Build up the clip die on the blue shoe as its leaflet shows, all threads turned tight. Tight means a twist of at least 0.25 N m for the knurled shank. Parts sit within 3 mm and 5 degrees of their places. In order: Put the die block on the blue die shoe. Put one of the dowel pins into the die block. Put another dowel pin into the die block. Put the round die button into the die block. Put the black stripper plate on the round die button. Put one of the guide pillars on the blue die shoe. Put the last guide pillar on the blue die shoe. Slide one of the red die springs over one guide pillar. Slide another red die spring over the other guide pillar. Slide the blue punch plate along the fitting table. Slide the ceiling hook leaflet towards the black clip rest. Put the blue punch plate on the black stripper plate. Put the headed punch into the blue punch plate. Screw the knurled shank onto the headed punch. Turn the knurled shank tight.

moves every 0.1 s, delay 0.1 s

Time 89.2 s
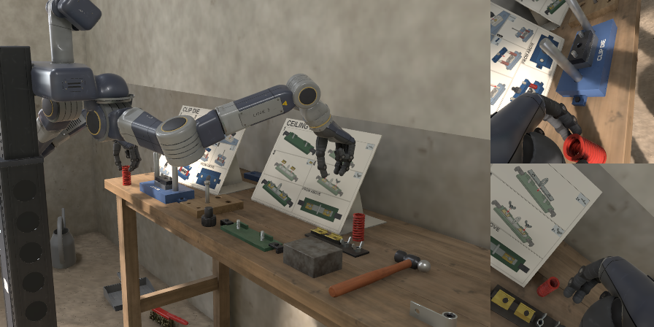C514 R555589582500600499582500558034t515522624i523571625m506572625r490540566l479539559e464563547 L389623739500600500403500526028t515476625i524432626m507432625r490459566l479461560e306610719

Lt501497499i500502499m500501499
Lt501490498i499504499m499503499r500500499l500500499
Lt502482495i499506498m499505498r500500497l501500497
Lt502481495i499508498m500507498
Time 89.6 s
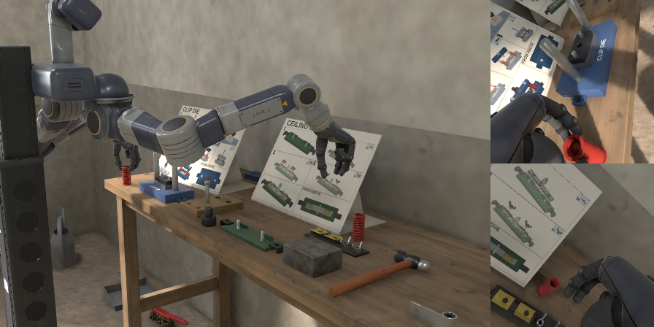C514 R555589582500600499582500558034t515522624i523571625m506572625r490540566l479539559e464563547 L389623739500600500403500526026t515474624i524433625m506434625r490459565l478461559e306610719

L499497500t501482495i499510497m500508497r500500497l501499497
L499492500r500500497
L500484499500499500500l500500498
L502477498r500500497l500500498e499486519
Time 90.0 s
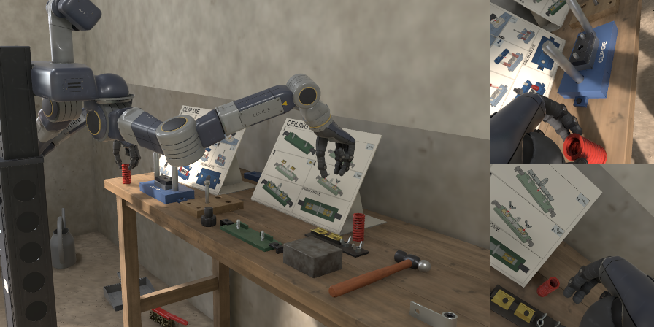C514 R555589582500600499582500558034t515522624i523571625m506572625r490540566l479539559e464563547 L389621739500600500403500525024t515473624i524434625m506434625r490459561l479460555e306609720

L508469495500498500500e502481527
L515463491500496500500r500499497l500499498e508476535
L521462486500495500500e515471540
L526464483500495499500
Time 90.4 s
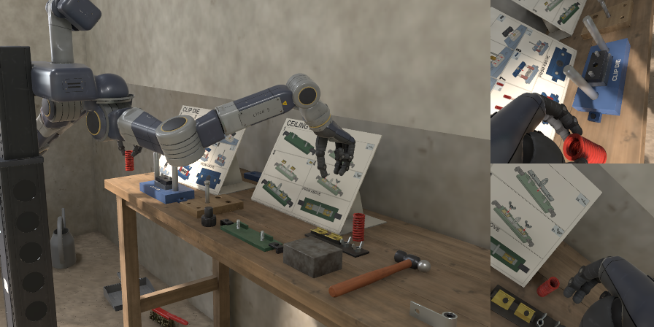C514 R554589582500600499582500558034t515522624i523571625m506572625r490540566l479539559e464563547 L394607736499600500402499521024t515473624i524434625m506434625r490459558l479460553e307601731

L529467482500495499500r499499499l500499498
L530469481500495500500
L531470480500495500500
L532472479499495499500r500499499e540460529
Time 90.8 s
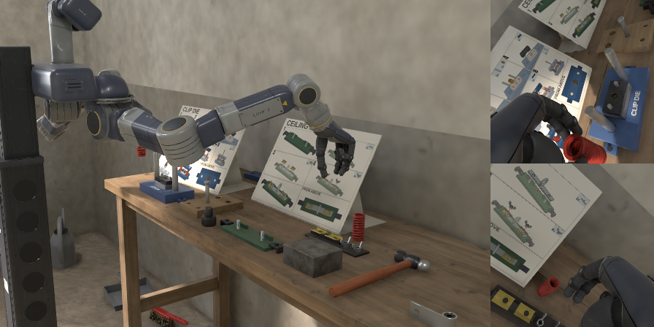C514 R555589582500600499582500558034t515522624i523571625m506572625r490540566l479539559e464563547 L408592728499600501401499514024t515473624i524434625m506434625r490458557l478458551e319586749

L529480481499496499500
L523493485500497499500
R498499500 L514502491
L505502496
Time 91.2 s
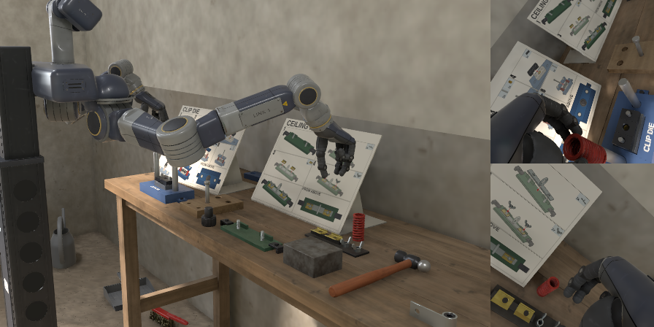C514 R555589582500600499582500558034t515522624i523571625m506572625r490540566l479539559e464563547 L420586720500600500400500508024t515473624i524434625m506434625r490457556l478458551e335572759

hold
hold
hold
hold
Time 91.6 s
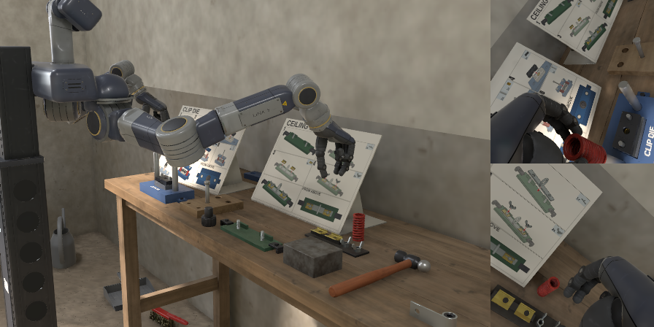C514 R554589582500600499582500558034t515522624i523571625m506572625r490540566l479539559e464563547 L421586720500600500400500508024t515473624i524434625m506434625r490457556l478458551e337572760

L498500501
L498502501
L498503501
L499504500
L499505500
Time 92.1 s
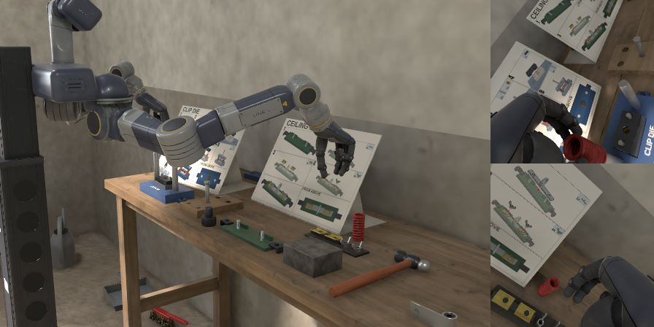C514 R554589582500600499582500558034t515522624i523571625m506572625r490540566l479539559e464563547 L421587720500600500400500508024t515473624i524434625m506434625r490457556l478458551e336573759

L498507500
L498513500
L498520500
L499522500e494514494
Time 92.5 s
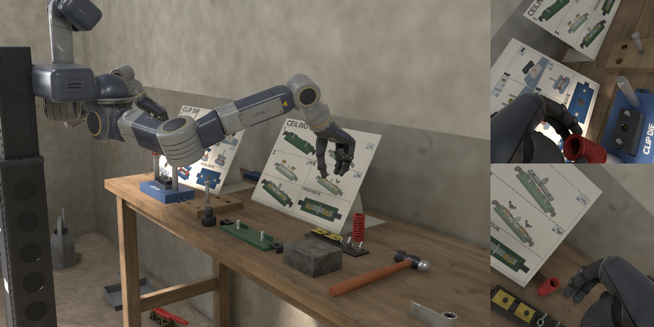C514 R555589582500600499582500558034t515522624i523571625m506572625r490540566l479539559e464563547 L421591720500600500400500508024t515473624i524434625m506434625r490457556l478458551e335576758

L499522500500500500500e493513494
L499522500e493514493
L498522500e494515492
L498522500e493515492
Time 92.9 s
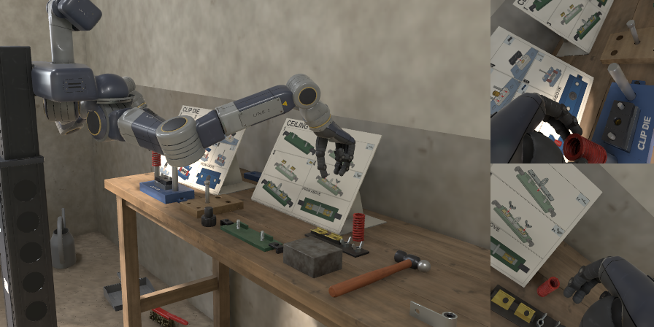C514 R555589582500600499582500558034t515522624i523571625m506572625r490540566l479539559e464563547 L421602720500600500400500508024t515473624i524434625m506434625r490457556l478458551e332583755

L499522500
L499521500
L498520500
L498514500
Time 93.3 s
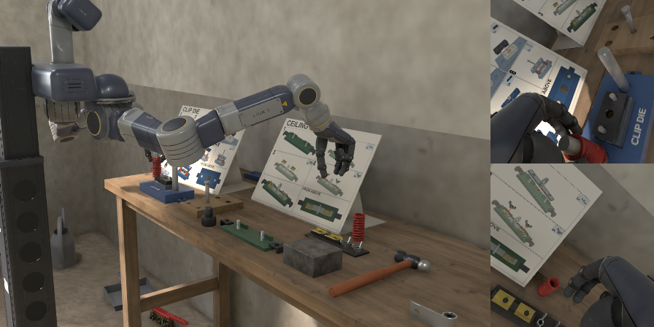C514 R554589582500600499582500558034t515522624i523571625m506572625r490540566l479539559e464563547 L421612720500600500400500508024t515473624i524434625m506434625r490457556l478458551e328590752

L499507500
hold
hold
hold
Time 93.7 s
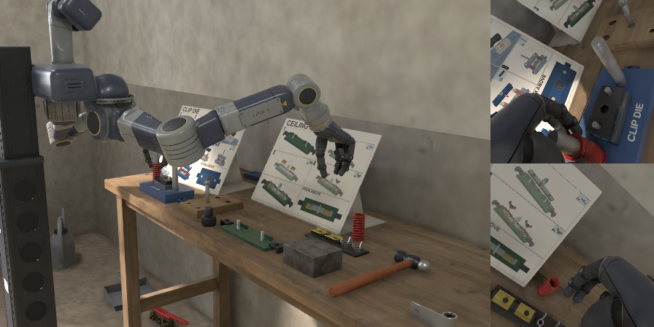C514 R554589582500600499582500558034t515522624i523571625m506572625r490540566l479539559e464563547 L421616720500600500400500508024t515473624i524434625m506434625r490457556l478458551e327593750

R508509506500503500500t500494500i500507500m500506500 Lt501491498i499505499m500504499
R518520512500507500500e510504511 L499500500t499500500i500501500m500501500
R525528517500511500500e515505516 Lt500501500i500498500m500499500
R528531519500514500500e517506520 L499499500t500502500i500497500m500497500
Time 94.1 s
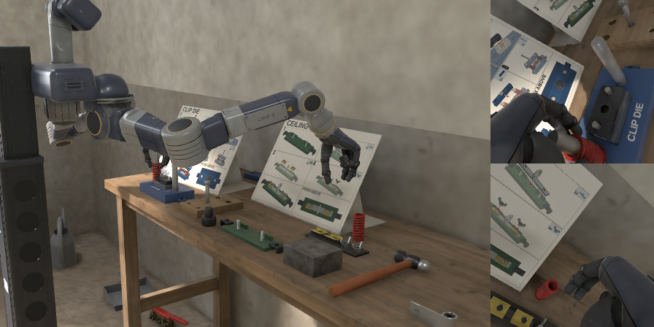C514 R560595585500600500586500552045t515517624i523577625m506577625r490540566l479539559e467564549 L421616720500600500400500508027t514475624i524434625m506434625r490457556l478458551e327593750

R528533520500516500500 L499498500t500503500i500496500m500496500
R526532518500515499500 L499495500t500507500i500492500m500492500r500501502l500501501
R521529515500512499500 L498483500t501507500i500492500m500492500r500503503l500502505
R515524511500508499500 L498470501m500494500r500502506l500501504
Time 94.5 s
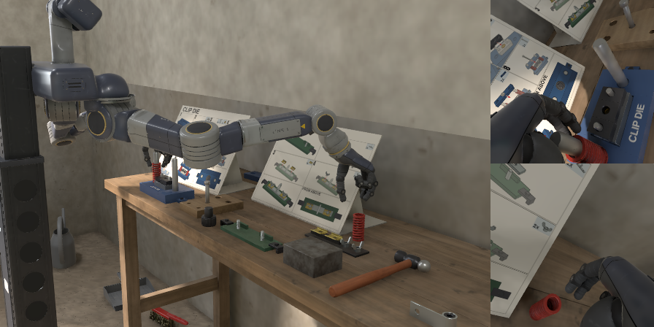C514 R572610594499600500595501532046t515516624i523578625m506578625r490540566l479539559e474568559 L421614720500600500400500508039t514481624i524426625m506427625r490458557l478459551e327592750

R507514505500504499500 L495463506r500501504l501502504e506475513
L491462513500501500500l501501504
R499498500 L483471526500502500500r500500502l501500504
L476482537499503500500r500500502
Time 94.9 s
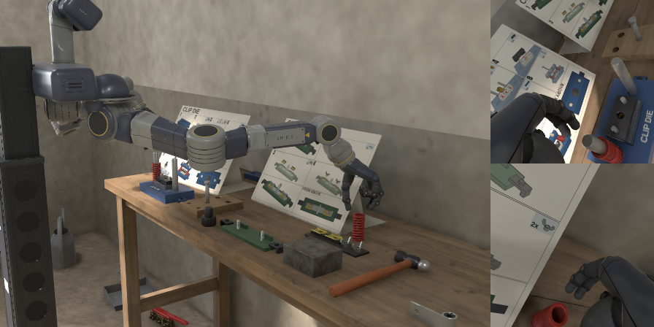C514 R576615596499600500596500526046t515516624i523578625m506578625r490540566l479539559e477570564 L418598724500600501400500509046t515484624i524423625m506423625r490460562l479461557e329583755

L474489542499504500500r500500502
L474492543500504500500r500500502l500500501e477502488
L474492543500504501500r500500502
L474491543500505501500
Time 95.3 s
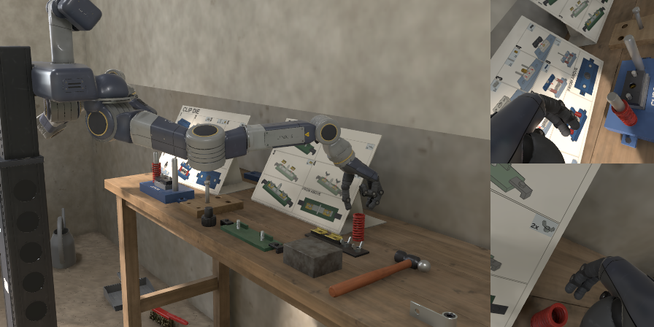C514 R576615596500600500596500527046t515516624i523578625m506578625r490540566l479539559e477570564 L407594743500600500401500515046t515484624i524423625m506423625r490460565l479461560e318584749

L475491542501505500500
L474492542501504500500e493493498
L474493542500504500500e494490500
L475494541500504500500
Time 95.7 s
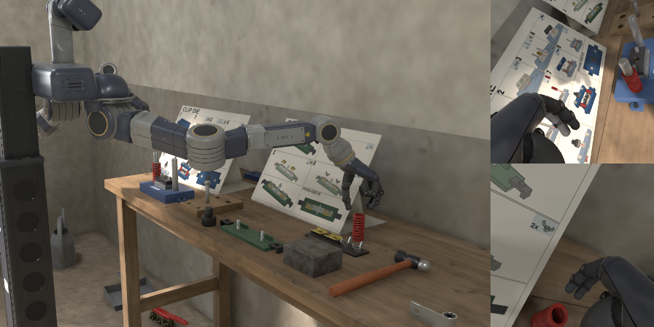C514 R576615596500600500596500527046t515516624i523578625m506578625r490540566l479539559e477570564 L396590762500600500402500522046t515484624i524423625m506423625r490460566l479461560e313583747

L478498535
L483502527501501501500
L491502514501501501500
L497500504
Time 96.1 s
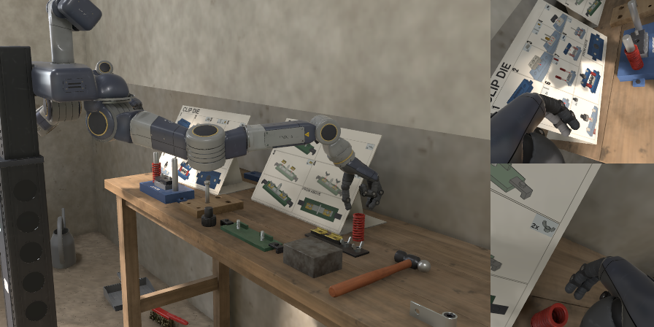C514 R576615596500600500596500527046t515516624i523578625m506578625r490540566l479539559e477570564 L387590776500600500403500525046t515484624i524423625m506423625r490460566l479461560e312581747

R499500499
hold
hold
L499500499
R499505500
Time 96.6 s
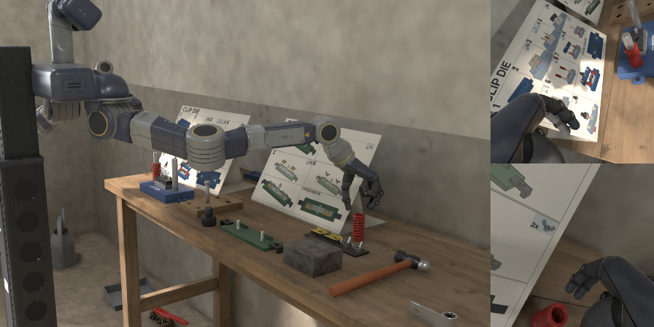C514 R576615596500600500596500527046t515516624i523578625m506578625r490540566l479539559e477570564 L387589776500600500403500526046t515484624i524423625m506423625r490460566l479461560e313580748

R499515500
R499519500
R499515500
R499509499
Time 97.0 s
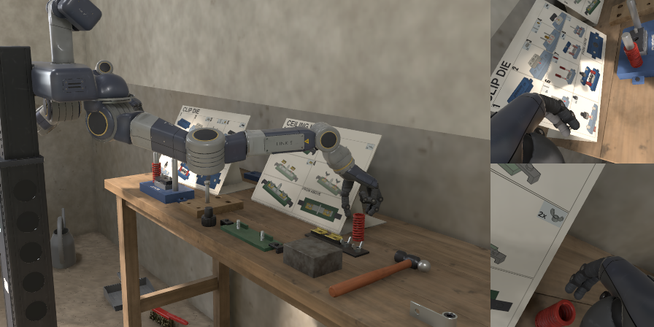C514 R576620596500600500596500527046t515516624i523578625m506578625r490540566l479539559e477573565 L387590776500600500403500526046t515484624i524423625m506423625r490460566l479461560e312580748

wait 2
R499499500
hold
Rt500506500i500495500m500495500
hold
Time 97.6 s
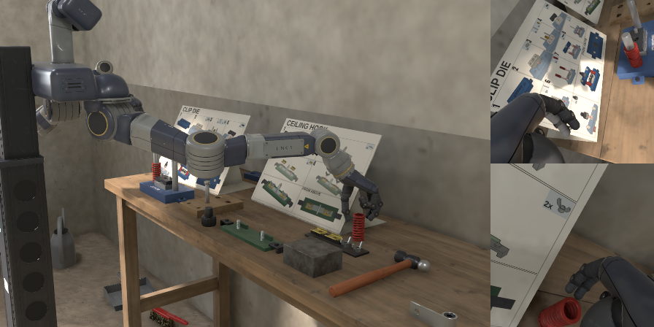C514 R576623596500600500596500527046t515516624i523578625m506578625r490540566l479539559e476574565 L387590776500600500403500526046t515484624i524423625m506423625r490460566l479461560e312580748

Rt500505500i500495500m500495500
Rt500504500i500495500m500495500
Rt500503500i500495500m500495500
Rt500504500i500495500m500495500
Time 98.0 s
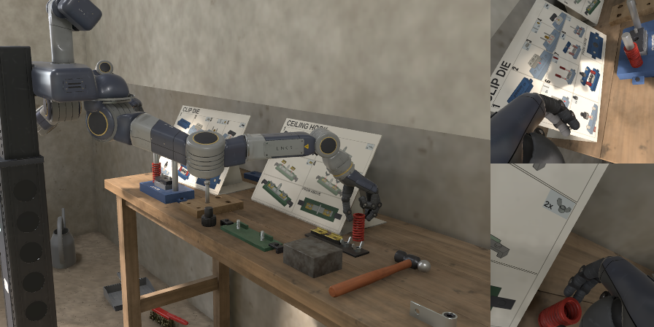C514 R576623596500600500596500527033t515523624i523571626m506571625r490540566l479539559e476574565 L387590776500600500403500526046t515484624i524423625m506423625r490460566l479461560e312580748

Rt500504500i500495500m500495500
Rt500504500i500495500m499500500
Rt500502499i500498499m500499499
Rt501509498i500496499m500496499r500500499l500501499
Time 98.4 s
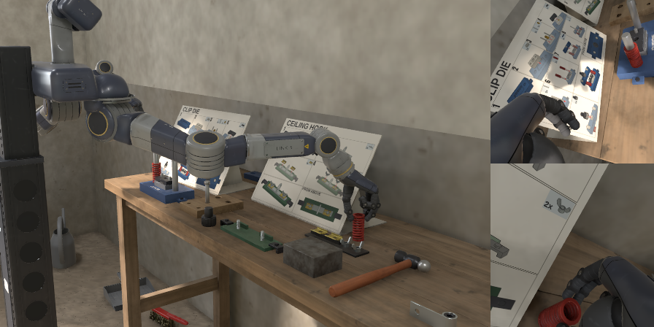C514 R576623596500600500596500527027t515525625i524566626m506567626r490540566l479539559e476574565 L387590776500600500403500526046t515484624i524423625m506423625r490460566l479461560e312580748

Rt501512497i499494498m500493498r500500497l501500497
Rt501510498i499495499m500495499l501501497
R499496500t501511497i499494498m500495498r500500497
R499490500r500500497l500500498
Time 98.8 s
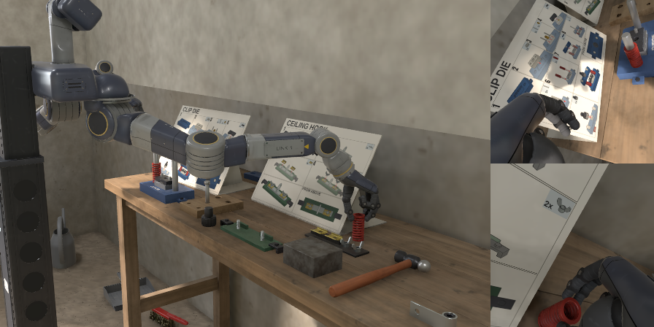C514 R576623596500600500596500527025t515526624i524566625m506566625r490540563l479539557e476574565 L387590776500600500403500526046t515484624i524423625m506423625r490460566l479461560e312580748

R498481500l500500498e502488498
R495471501500498500500r500500497l500500498e500483495
R489463507500496500500t501512497m500494498l500501498
R480460514500495500500t501513497i499493499r500501497l500501498
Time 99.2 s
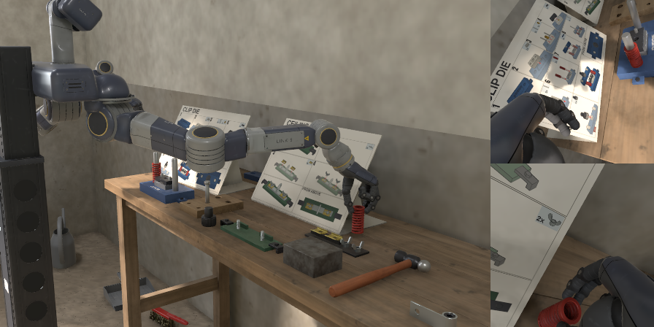C514 R574614597500600500596500529025t515526624i524566625m506566625r490540560l479540554e476568562 L387590776500600500403499526046t515484624i524423625m506423625r490460566l479461560e312580748

R470466520500495500500t501515496i499492498m500493497l500501498
R463477525500495500500t502516496e489493483
R459486528500495500500r500501499l500501499e490495485
R457491530500494501500e490497487
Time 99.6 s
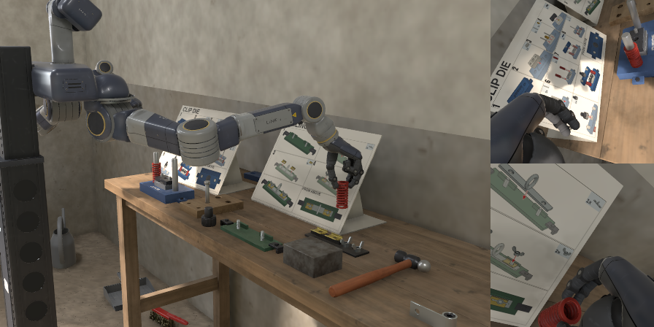C514 R563602605501600500594500535024t515527624i524565625m506566625r490541557l478541552e472565556 L387590776500600500403500526046t515484624i524423625m506423625r490460566l479461560e312580748

R457493531501494501500e492498490
R457493530501494501500i498492498r499501499e493499492
R456493530500493501500e496498496
R456494530500493501500e498497498
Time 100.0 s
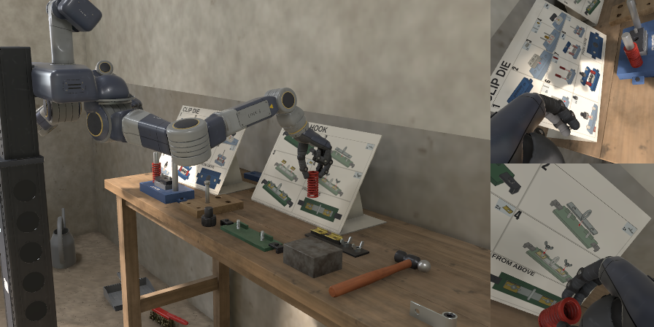C514 R545598618500600500590500543024t515527624i524565625m506566625r490542557l478542551e468564551 L387589776500600500403500526046t515484624i524423625m506423625r490460566l479461560e313580748

R457494531501493500500e500497500
R457494530501494500500e501496501
R457492530500494501500e505494505
R457493530500493501500e507494507
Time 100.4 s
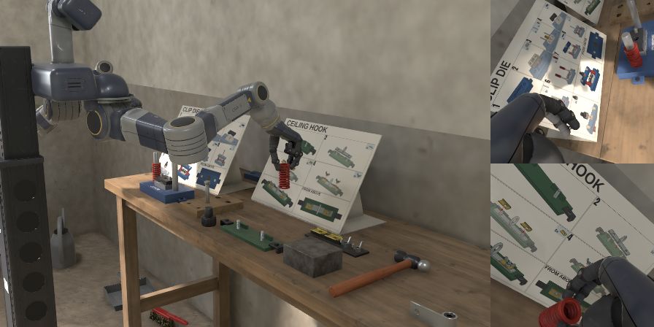C514 R525596632501600500586500552024t515527624i524566625m506566625r490542556l478542551e467563550 L387590776500600500403500526046t515484624i524423625m506423625r490460566l479461560e312580747

R457493530500493501500e508493508
R458492529500493500500e510492511
R458493529500493500500e512492514
R457494529500493501500e514490519
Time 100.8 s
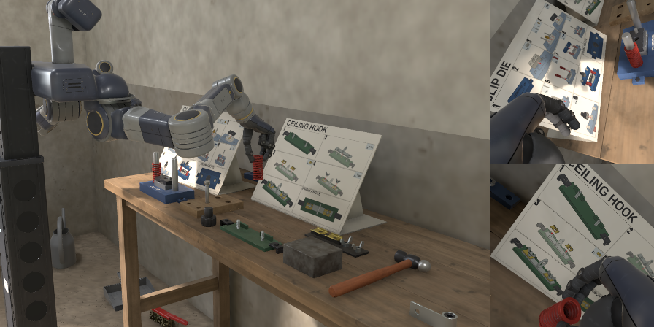C514 R504593646501600499579500561024t515527624i524566625m506566625r490542556l478542551e472559555 L387590776500600500403500526046t515484624i524423625m506423625r490460566l479461560e312580748

R457494530501493501500e515490522
R458493530501494500500e516488526
R458493529500494500500e517486531
R457493529500494501500e517487537
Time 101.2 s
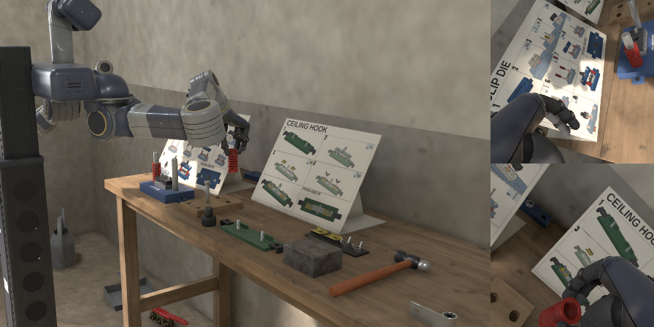C514 R488590658500600500573500568024t515527624i524566625m506566625r490542556l478542551e477555563 L387590776500600500403500526046t515484624i524423625m506423625r490460566l479461560e312580748

R457493529500494501500e516486539
R457493529500494500500e514484543
R458493529500494500500e511484547
R458493529500494500500e507483549
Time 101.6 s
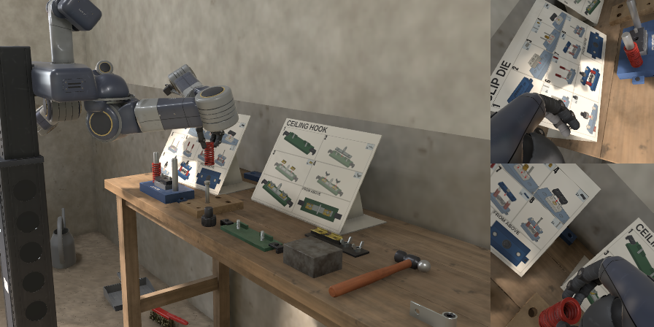C514 R469588672500600500567500575024t515527624i524566625m506566625r490542556l478542551e483548580 L387590776500600500403500526046t515484624i524423625m506423625r490460566l479461560e312580748

R458494529500494500500e503483551
R458494529501495500500e499485552
R461497526501496501500e495489549
R468501522500496501500e494494541
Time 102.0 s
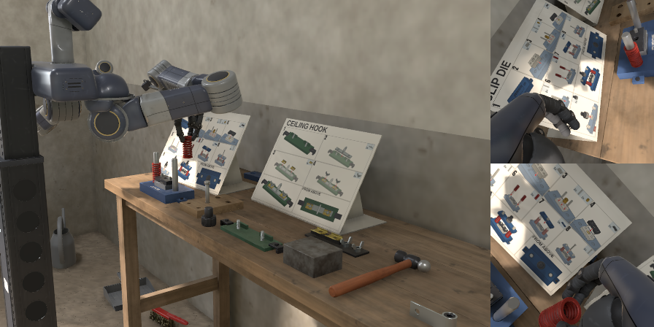C514 R450585685500600500560500580024t515527624i524566625m506566625r490542556l478542551e485540603 L387590776500600500403500526046t515484624i524423625m506423625r490460566l479461560e312580748

R479502514e495498528
R491501504e498499511
hold
hold
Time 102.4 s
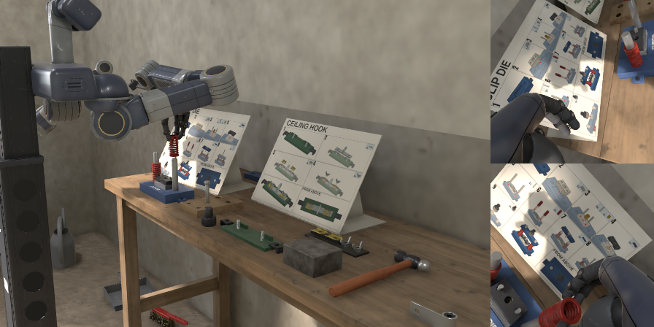C514 R440586692500600499557501582024t515527624i524566625m506566625r490542556l478542551e483538616 L387590777500600500403500526046t515484624i524423625m506423625r490460566l479461560e312580748

hold
hold
hold
R500499498
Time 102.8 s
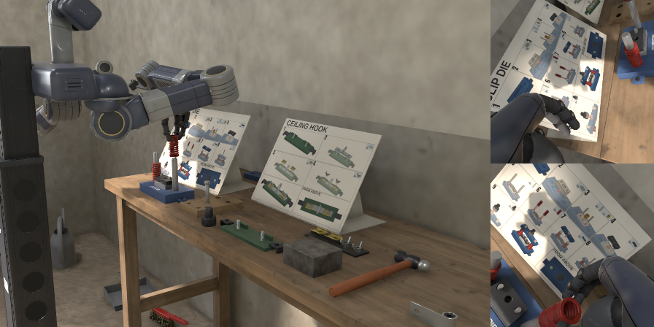C514 R440586692499600499557501582024t515527624i524566625m506566625r490542556l478542551e483538616 L387590776500600500403500526046t515484624i524423625m506423625r490460566l479461560e312580748

hold
hold
hold
R500501499
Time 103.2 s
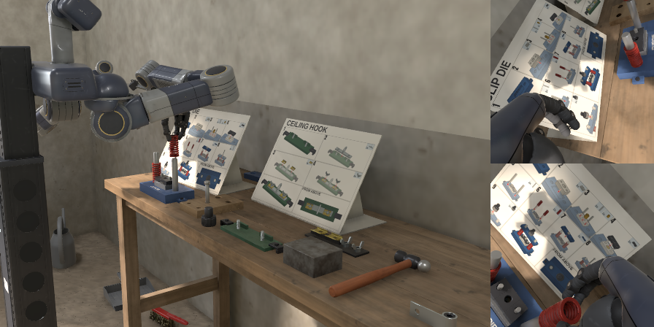C514 R440586692499600499557501582024t515527624i524566625m506566625r490542556l478542551e483538616 L387590776500600500403500526046t515484624i524423625m506423625r490460566l479461560e312580748

R500502499
R500503499
R500504498
R500505498
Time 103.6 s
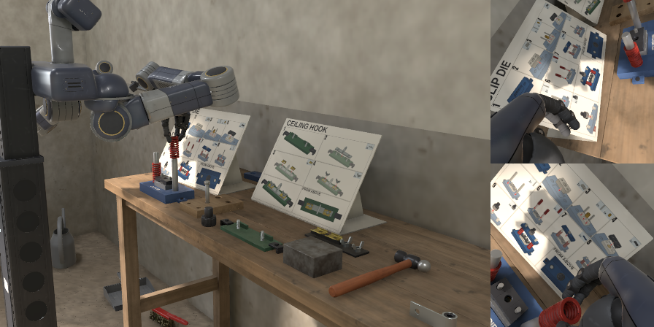C514 R440587692499600499557501582024t515527624i524566625m506566625r490542556l478542551e483539616 L387590776500600500403500526046t515484624i524423625m506423625r490460566l479461560e312580748

R500507499
R499513499
R499519498
R500521498
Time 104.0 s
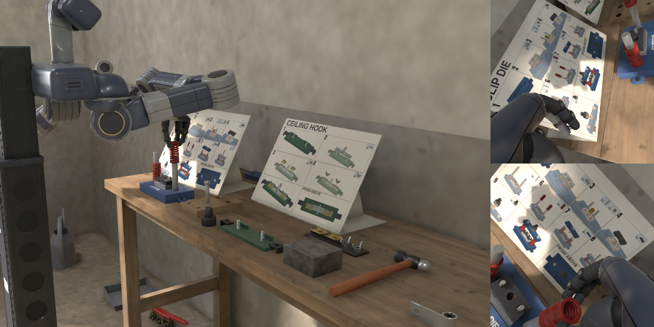C514 R440592692499600499557501582024t515527624i524566625m506566625r490542556l478542551e483541616 L387590776500600500403500526046t515484624i524423625m506423625r490460566l479461560e312580748

R500522499e502509501
R500522499e501508502
R499522498e502510502
R499522498e502510502
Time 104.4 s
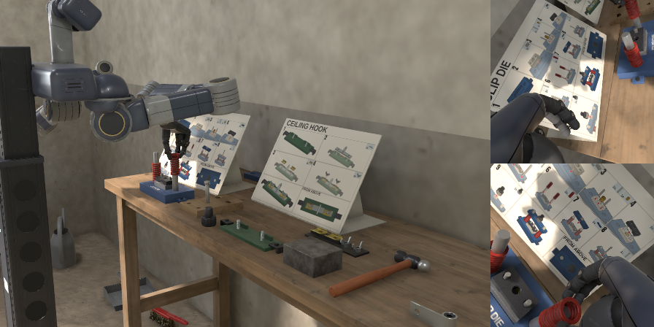C514 R441603692499600499557501582024t515527624i524566625m506566625r490542556l478542551e484545617 L387590776500600500403500526046t515484624i524423625m506423625r490460566l479461560e312580748

R499522499
R500521499
R500520499
R500514498
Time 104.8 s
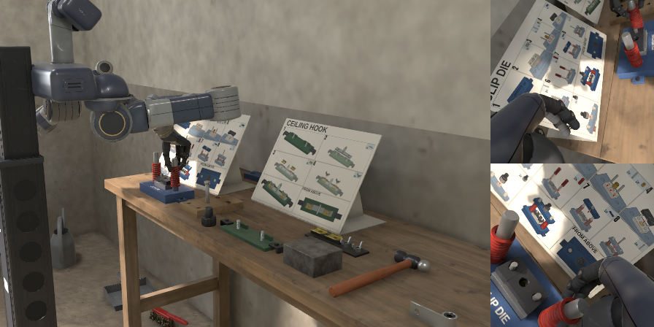C514 R440613692499600499557501582024t515527624i524566625m506566625r490542556l478542551e485551618 L387590776500600500403500526046t515484624i524423625m506423625r490460566l479461560e312580748

R500507498
hold
Rt501516496i499491497m500494499r500501499
hold
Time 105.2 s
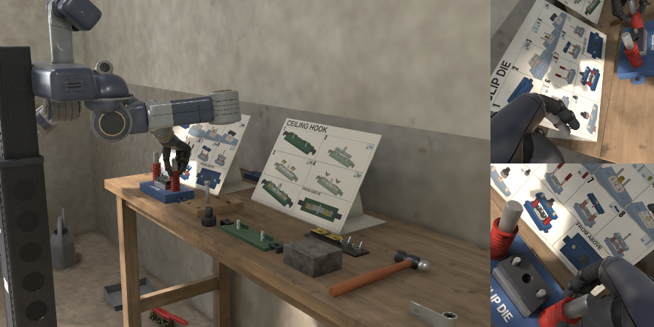C514 R441616692499600500557501582024t515527624i524566625m506566625r490542556l478542551e485553619 L387590776500600500403500526046t515484624i524423625m506423625r490460566l479461560e312580748

hold
Rt501508498i499496499m500497499
R499500499t501500500i500500501m500500499
R499499499t500499500i500502500m500502500
Rt500498500i500503500m500503500
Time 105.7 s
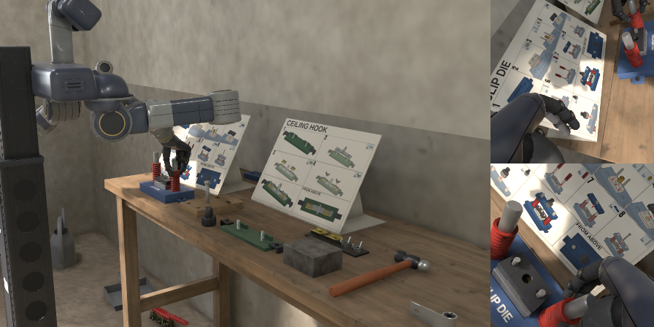C514 R441616692500600500557501582026t514526624i524566626m506567625r490543556l478542551e485553619 L387590776500600500403500526046t515484624i524423625m506423625r490460566l479461560e312580748

R500498499t500497500i500504500m500504500
R500495498t500492500i500508500m500507500r500498502l500499501
R500483498t501485500i500516500m500515500r500497504l500500503e499489498
R500470498t501484500i500517500m500516500r500500505l500499504e499481495
